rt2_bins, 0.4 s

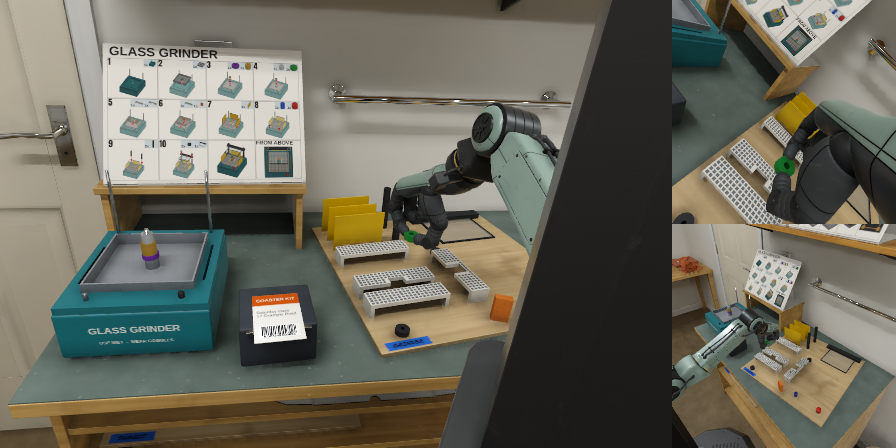R 390 288 149, 4 3 -100, 54 84 5, 9, tips 22 36 128, 24 74 131, 8 54 76, -13 52 68. Base. Camera -291 122 509, 81 38 -44, 44 -90 5

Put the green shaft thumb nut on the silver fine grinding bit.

0 86 201 138 128 129 158 255 128 128 128 128 128 128 128 128 128 128 128 128 128 128 128
